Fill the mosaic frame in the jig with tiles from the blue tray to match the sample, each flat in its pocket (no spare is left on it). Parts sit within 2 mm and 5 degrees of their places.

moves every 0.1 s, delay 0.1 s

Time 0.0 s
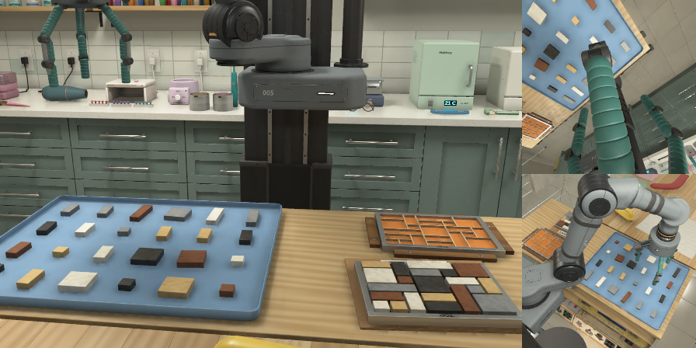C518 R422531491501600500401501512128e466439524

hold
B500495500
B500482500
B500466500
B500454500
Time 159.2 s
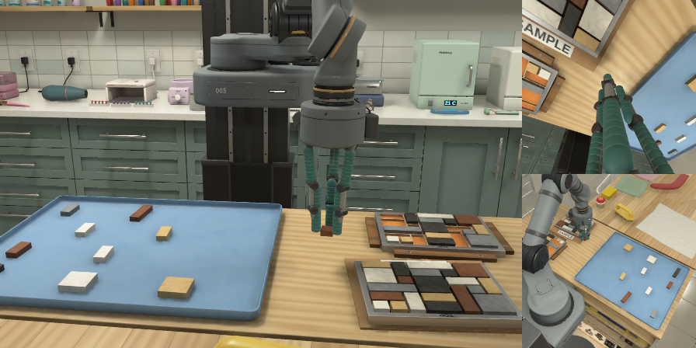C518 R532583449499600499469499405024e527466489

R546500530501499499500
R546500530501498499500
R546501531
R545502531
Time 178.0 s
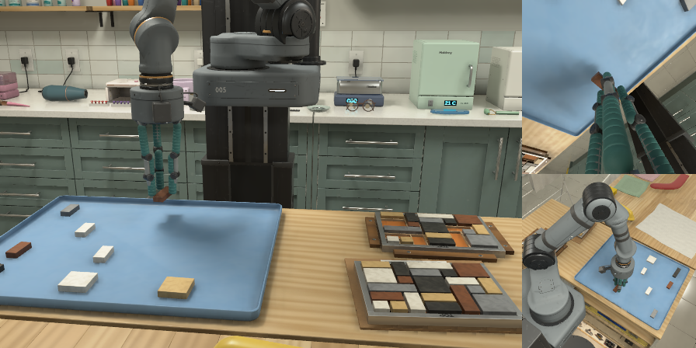C518 R457583494499600500402499521031e479455510

R555500487500499499500
R555500487
R555501487500499499500
R555500487500498499500
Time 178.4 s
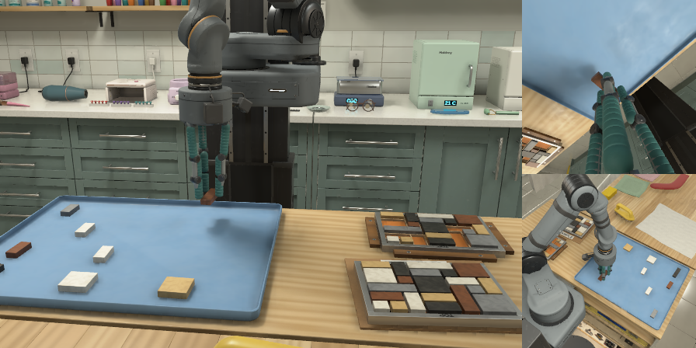C518 R478583490499600500402499520031e491454508

R555500487
R555500487
R556500487499499499500
R555500487
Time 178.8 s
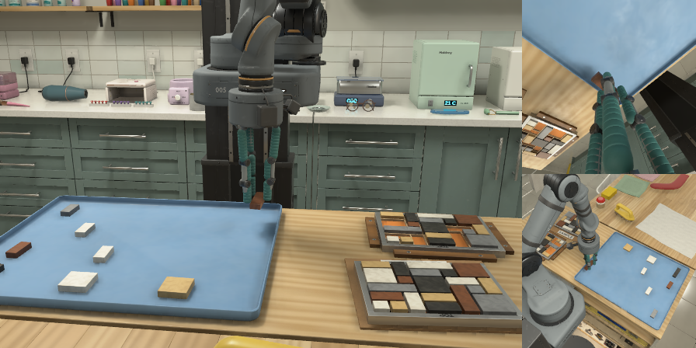C518 R502583484499600501402499518031e509455506

R555500488
R555500487500499499500
R555500486
R555500487499499499500e534509503
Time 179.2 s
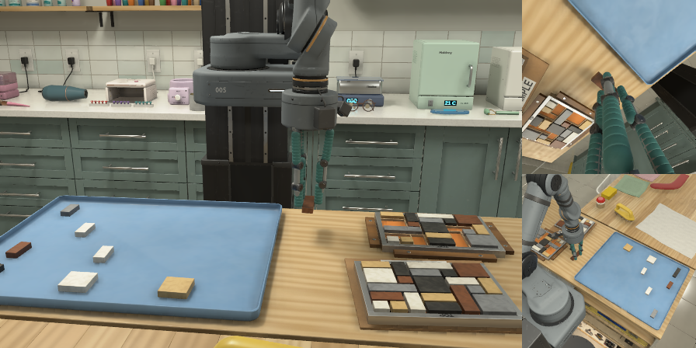C518 R526583479499600500401499517031e526457506

R555500487499499499500e533511505
R554499487
R555499486499499499500
R554500486499498499500
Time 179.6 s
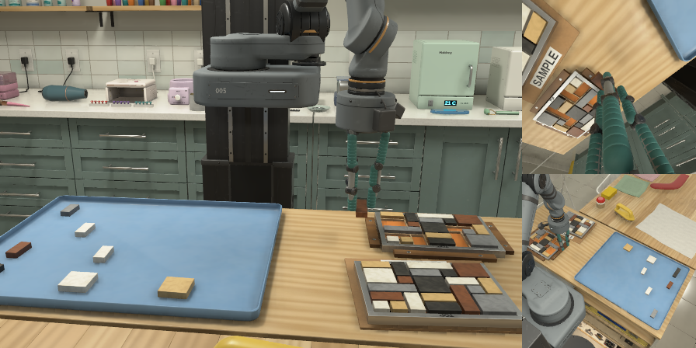C518 R553583473499600500401499515031e544463506

R554501487
R554501487
R550503488500499499500
R543506489
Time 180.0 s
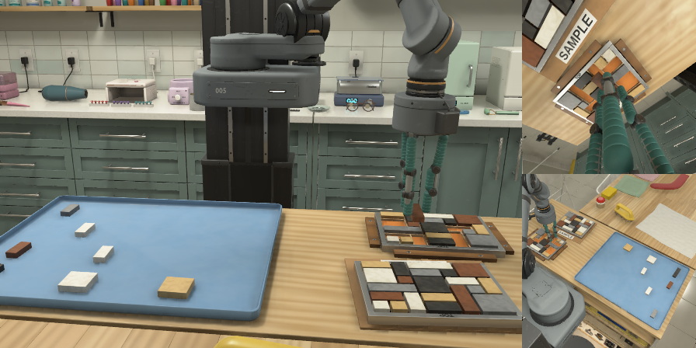C518 R574583469499600500401499514031e554468505

R533509491499499498500
R523511494
R511511496
R503510498
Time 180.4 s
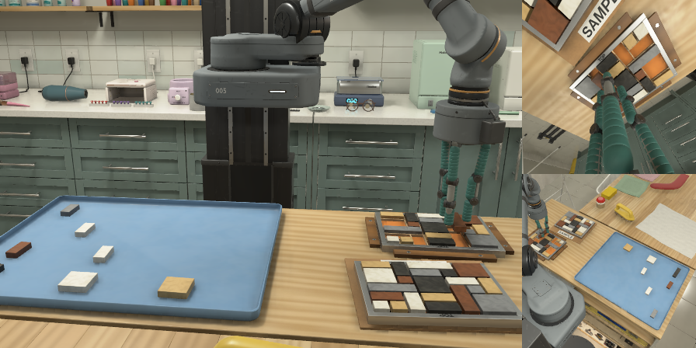C518 R589587465499600500401499512031e562477503

R500508498
R499505499
hold
hold
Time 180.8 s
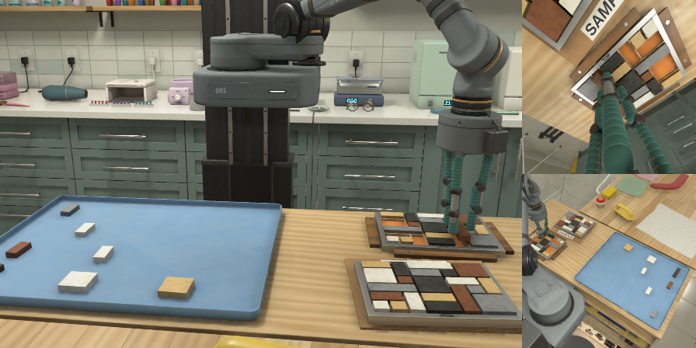C518 R590590465500600500401500512031e563479502

hold
R500502500
R500505500
R500505500
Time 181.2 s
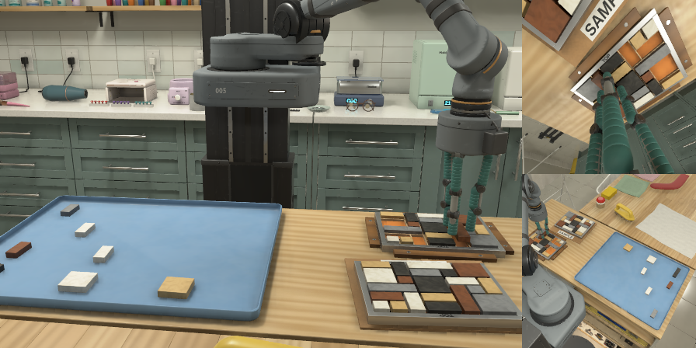C518 R590591465500600500401500512031e563479502

R499505500
R499504500
R500503500
hold
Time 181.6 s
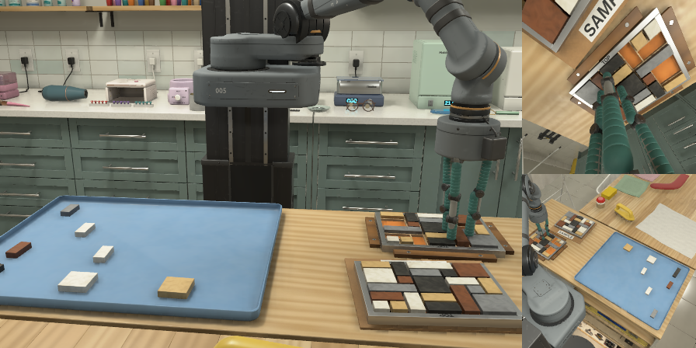C518 R590593465500600500401500512031e563481501

R500501500
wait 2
R500501500500500500510
R500501500500500500508
hold
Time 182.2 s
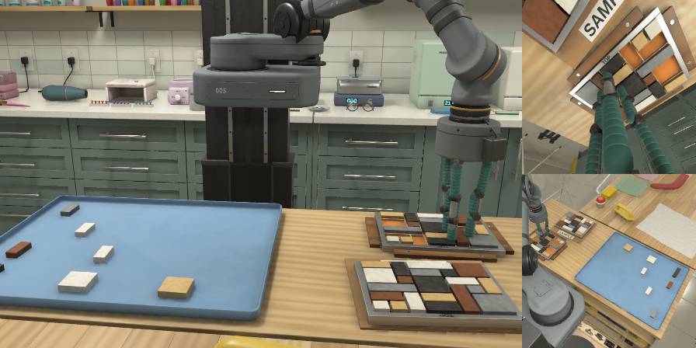C518 R590593465500600500401500512032e563481501

hold
R500496500
R499488500
R492481498
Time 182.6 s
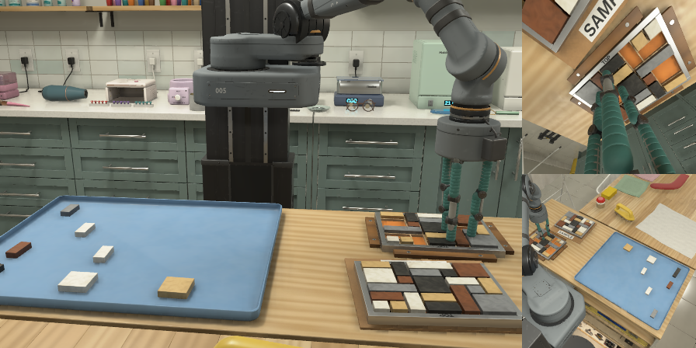C518 R590593465500600500401500512039e563481501

R479478496
R464481491500500500525
R452489489e473486494
R446495488501500501500
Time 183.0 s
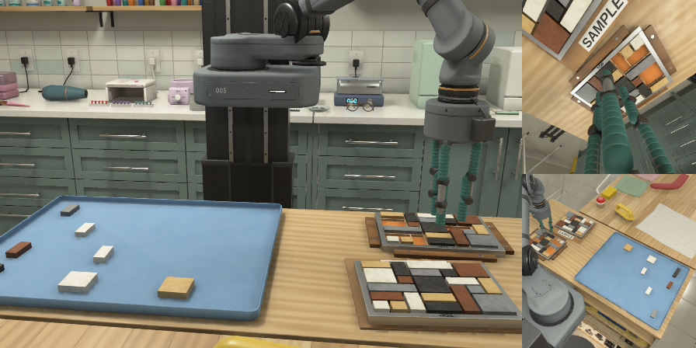C518 R581584463501600499401501512039e557472502

R446498488
R446500487
R445501487
R446500488
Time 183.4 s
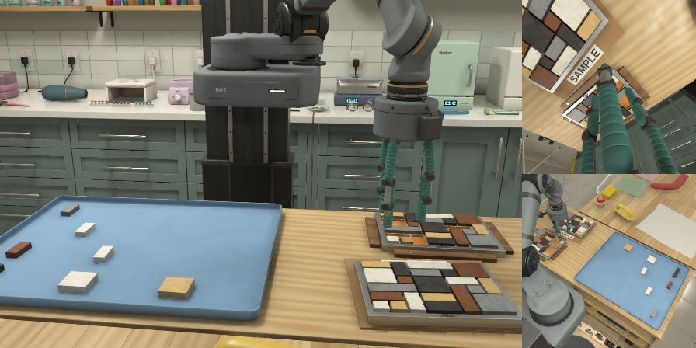C518 R558583457500600500401500512064e544468497

R445500488
R446499488
R446500487
R445500488
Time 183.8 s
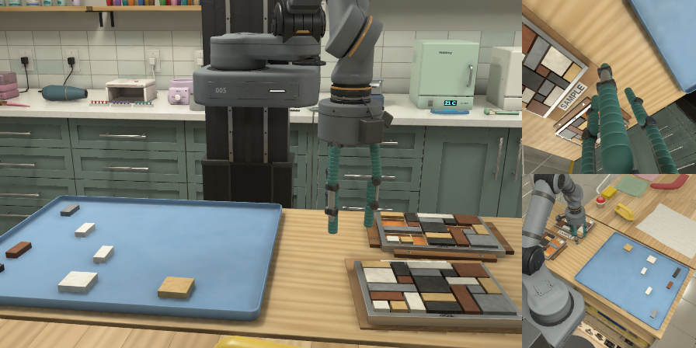C518 R534583452500600500401500512064e529466491

R446500488e466502489
R445500487e466504491
R445500488
R446500488
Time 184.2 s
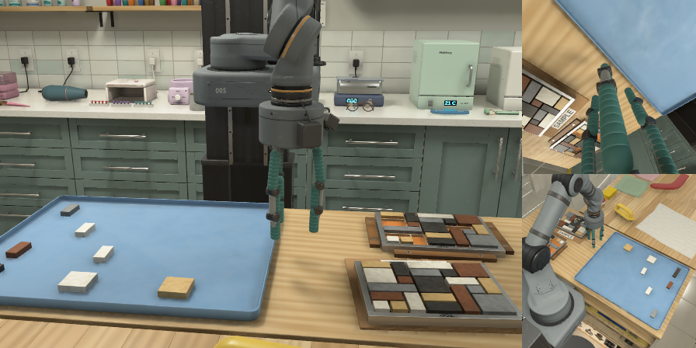C518 R511583446500600500401500512064e514466486

R445500487
R446500487
R446500488
R446500488500499501500
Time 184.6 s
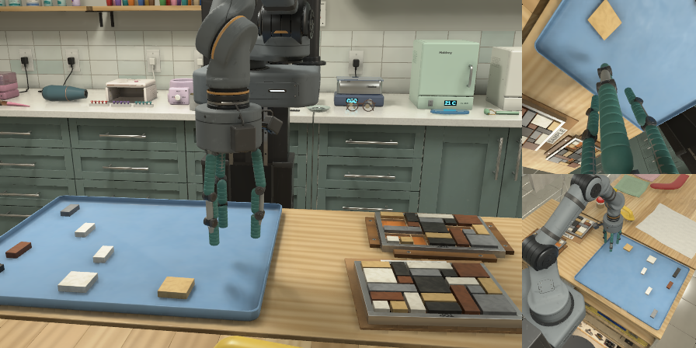C518 R487583440500600500401500512064e498468481

R446500488
R446500488
R445500487
R446500488
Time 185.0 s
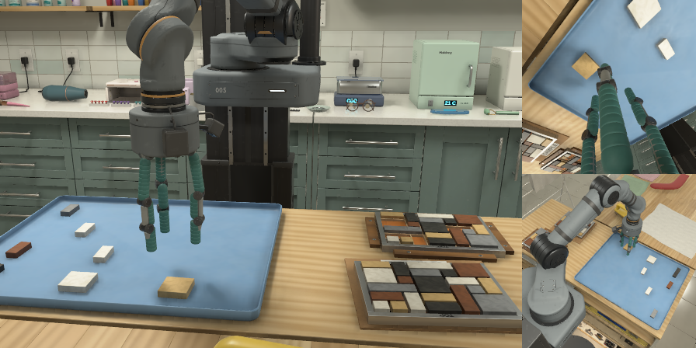C518 R464583435500600500401500511064e481472477

R446501488
R450504488e466521494
R456508490
R468511492
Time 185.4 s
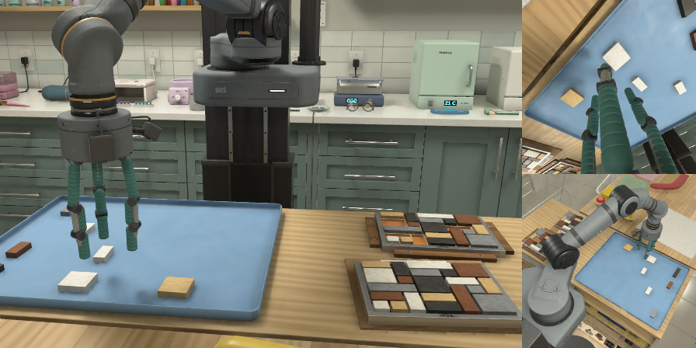C518 R440583429500600501401500511064e465479473

R479513495
R490513497
R497508498
R500504499
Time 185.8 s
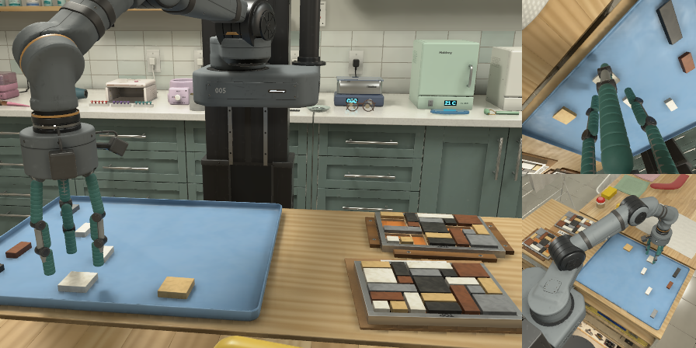C518 R430589427500600500401500511064e457487471

hold
hold
hold
R500504500
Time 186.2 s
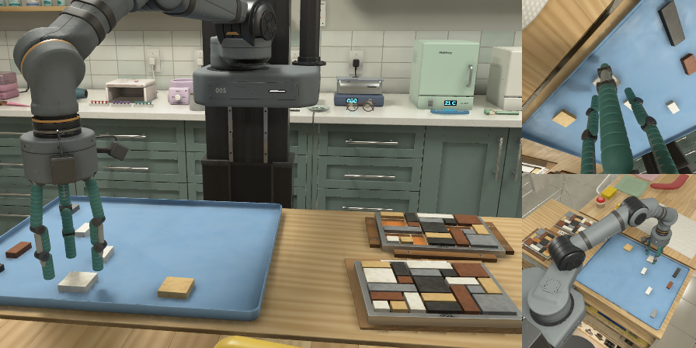C518 R430590427500600500401500511064e457488471

R500509500
R500511500
R500510500
R500506500
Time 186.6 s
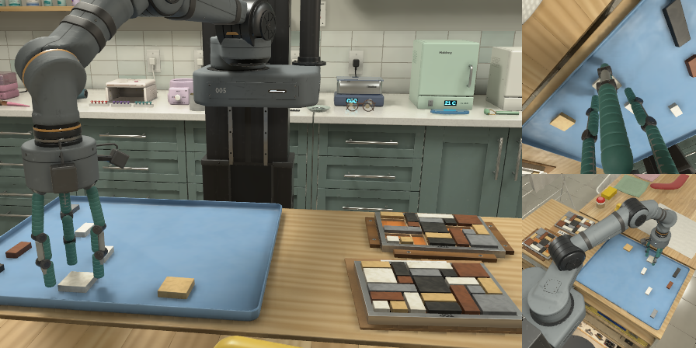C518 R430593427500600500401500511064e457490471

R500504500
hold
hold
R500500500500500500460
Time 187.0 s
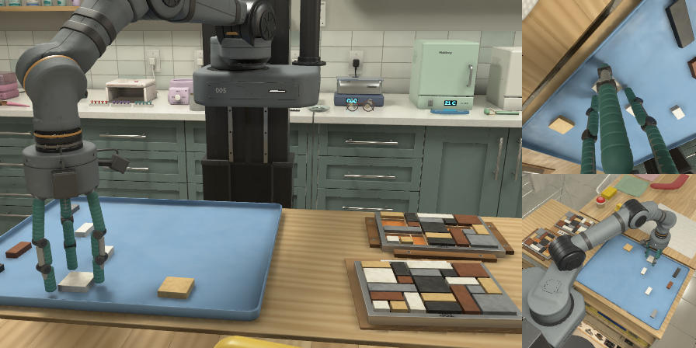C518 R430595427500600500401500511064e456491470

R501500500500500500460
R500500500500500500460
R500500500500500500460
R500500500500500500490
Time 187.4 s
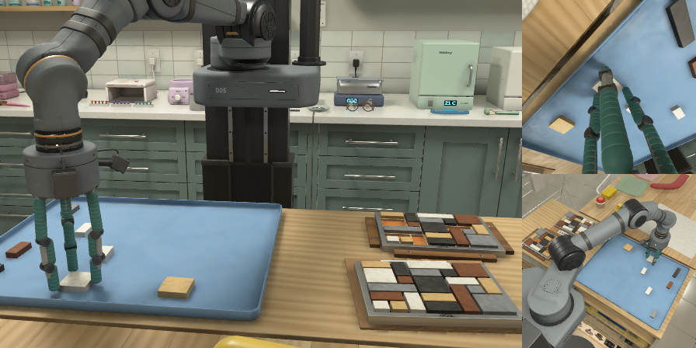C518 R430595427500600500401500511053e456491470

R500500500500500500490
R500500500500500500490
hold
hold
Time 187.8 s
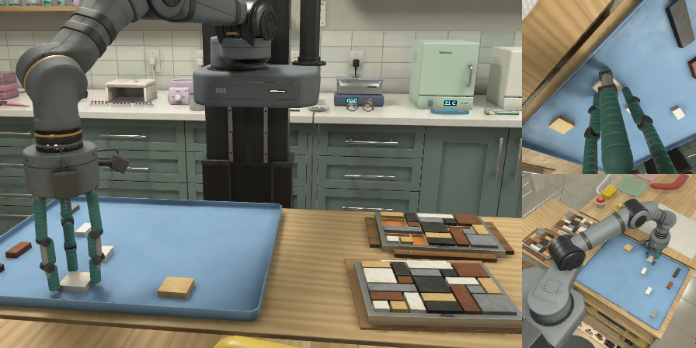C518 R430595427500600500401500511052e456491470

hold
R500492500
R502483501
R511476505
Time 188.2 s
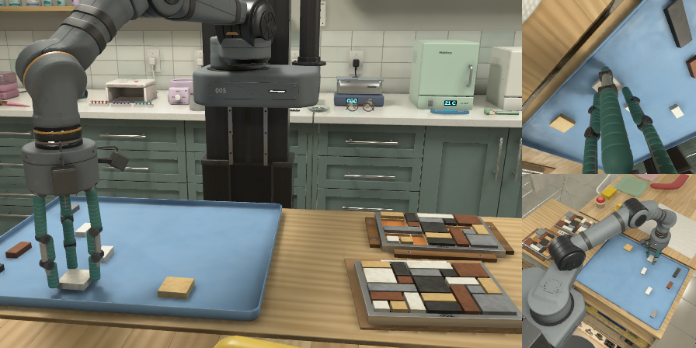C518 R430591427500600500401500511052e457488471

R522474509
R535480514
R545488518
R549495520
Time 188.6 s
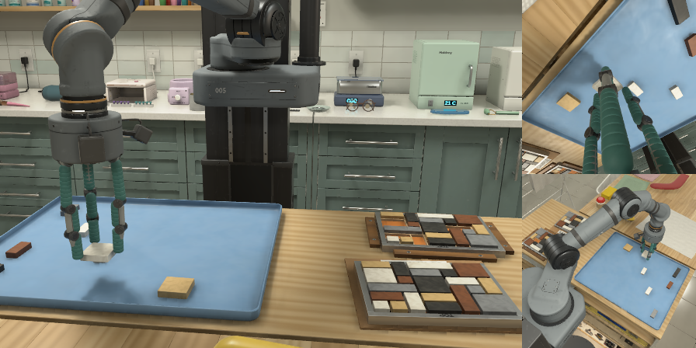C518 R442584431499600499401500511052e464479474

R549498520
R549500520
R549500520e535489512
R550500520501500499500e535490514
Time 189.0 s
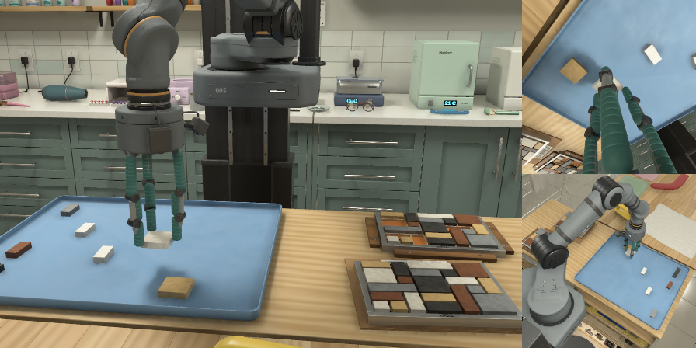C518 R463583440499600499401499511052e480470480

R550500520
R549499520
R549500520
R549500520
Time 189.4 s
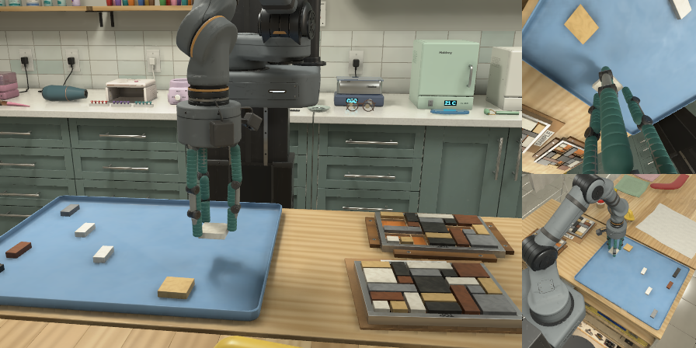C518 R484583449500600499401500511052e495465486

R550500519
R549500520
R549500520
R549500520
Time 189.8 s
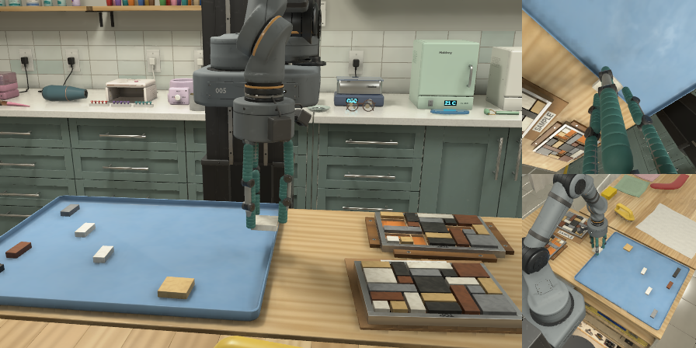C518 R508583459499600500401499512052e513461494

R550500520500499499500
R550500519
R549500520
R549500520
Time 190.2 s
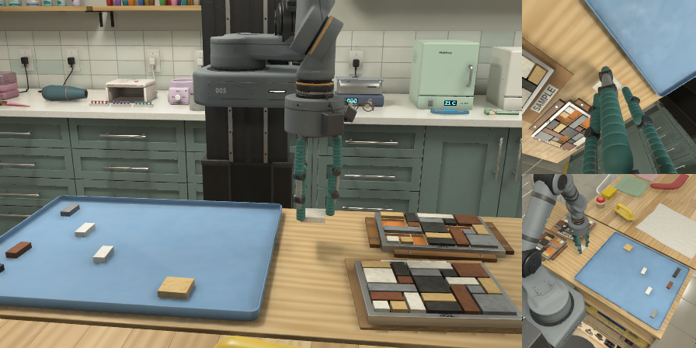C518 R527583467500600500401500511052e524460499

R549500520e532501520
R549500520
R548500520
R545503518
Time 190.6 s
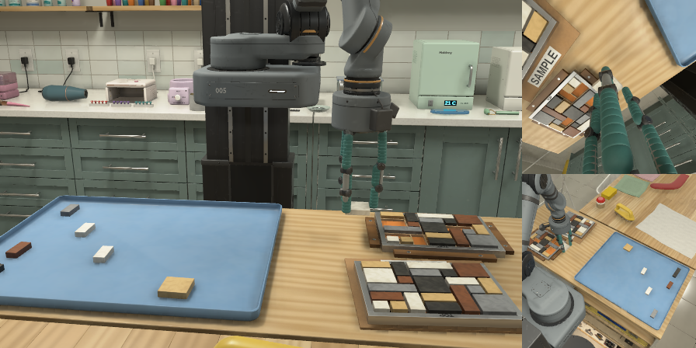C518 R548583476500600500401500511052e538460507

R540506515
R530509512
R521510508
R511511504
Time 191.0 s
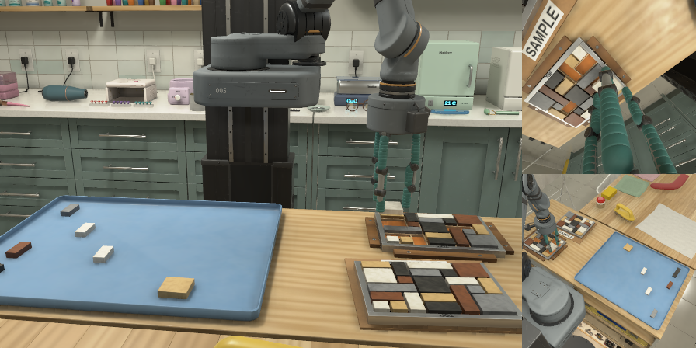C518 R563586482499600500401499511052e549463512

R503509501
R500506500
R499504500
hold
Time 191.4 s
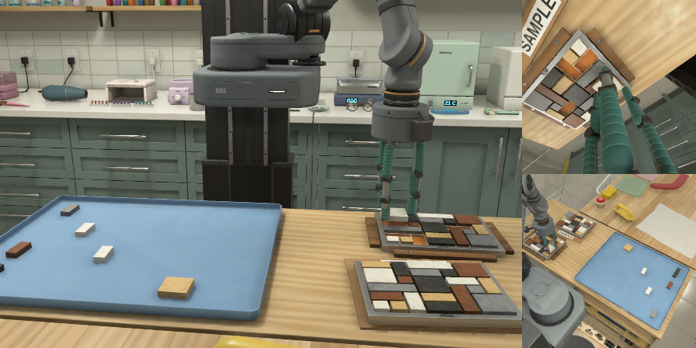C518 R565589483500600500401500511052e552465511

hold
hold
R500502500
R501505499
R501506499
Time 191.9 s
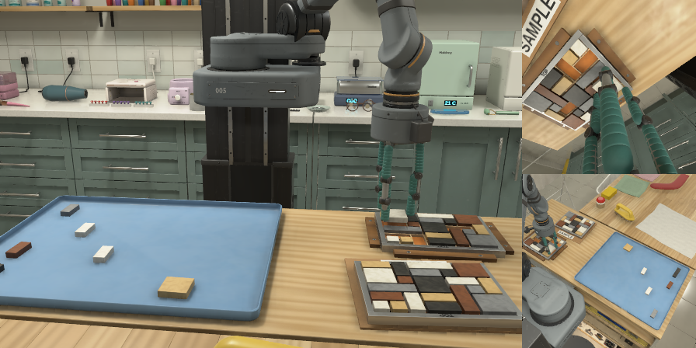C518 R565591483500600500401500511052e552467510

R500505500
R499504500
R500504500
hold
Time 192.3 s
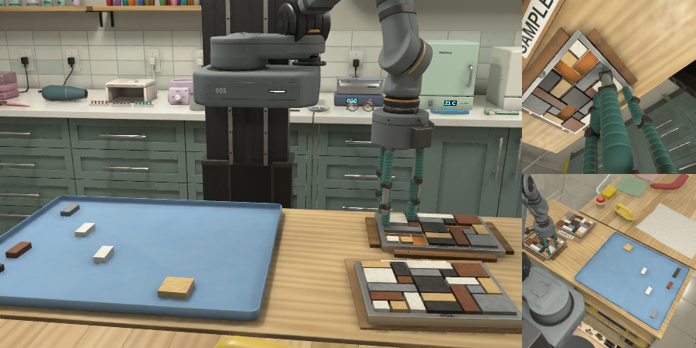C518 R565593483500600500401500511052e552468509

R500501500
hold
hold
R500501500500500500510
